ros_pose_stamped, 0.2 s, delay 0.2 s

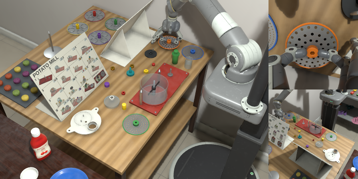R 613 -387 26, 4 2 -100, 94 35 5, 25, tips 0 -27 158, 30 102 173, 0 21 160, -30 101 174. Camera -149 1188 1373, 38 -58 -72, -84 -55 0
pose: {position: {x: 0.6132, y: -0.3870, z: 0.0264}, orientation: {x: 0.571, y: 0.820, z: 0.019, w: 0.013}}
gripper: {position: 0.0247}
thumb: {thumb_x: 0.0000, thumb_y: -0.0272, thumb_z: 0.1578}
index: {index_x: 0.0303, index_y: 0.1020, index_z: 0.1732}
middle: {middle_x: 0.0000, middle_y: 0.0208, middle_z: 0.1598}
ring: {ring_x: -0.0303, ring_y: 0.1014, ring_z: 0.1738}

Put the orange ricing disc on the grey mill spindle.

pose: {position: {x: 0.6134, y: -0.3871, z: 0.0484}, orientation: {x: 0.571, y: 0.821, z: 0.019, w: 0.013}}
gripper: {position: 0.0098}
thumb: {thumb_x: 0.0000, thumb_y: -0.0224, thumb_z: 0.1562}
index: {index_x: 0.0303, index_y: 0.0959, index_z: 0.1756}
middle: {middle_x: 0.0000, middle_y: 0.0136, middle_z: 0.1564}
ring: {ring_x: -0.0303, ring_y: 0.1009, ring_z: 0.1741}
